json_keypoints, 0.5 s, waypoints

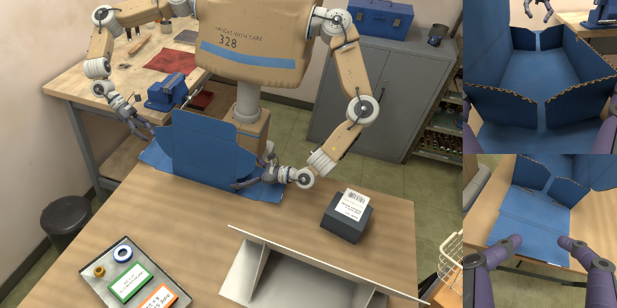R 353 -275 72, 9 78 -62, 93 16 33, 44, tips 0 -31 146, 0 30 147. L 358 97 45, -2 -97 -25, -100 2 0, 126, tips 0 87 138, 0 -86 138. Base. Camera 1158 335 887, -69 -24 -68, -36 93 4
{"right": {"points": [341.7, -368.2, 146.3, 322.6, -280.0, 60.9, 382.6, -269.9, 82.2], "thumb": [0.0, -30.7, 146.2], "index": [0.0, 30.3, 146.9]}, "left": {"points": [360.8, 213.1, 74.1, 285.4, 98.2, 44.7, 431.5, 95.3, 44.4], "thumb": [0.0, 87.1, 137.7], "index": [0.0, -86.4, 137.9]}, "base": [0.0, 0.0, 0.000]}

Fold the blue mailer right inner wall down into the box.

{"right": {"points": [342.2, -401.1, 115.2, 318.9, -309.1, 35.0, 382.9, -315.0, 35.5], "thumb": [0.0, -30.0, 146.1], "index": [0.0, 29.6, 146.9]}, "left": {"points": [360.1, 212.8, 71.1, 284.9, 97.8, 41.6, 431.0, 95.1, 41.6], "thumb": [0.0, 77.6, 142.3], "index": [0.0, -73.0, 143.8]}}
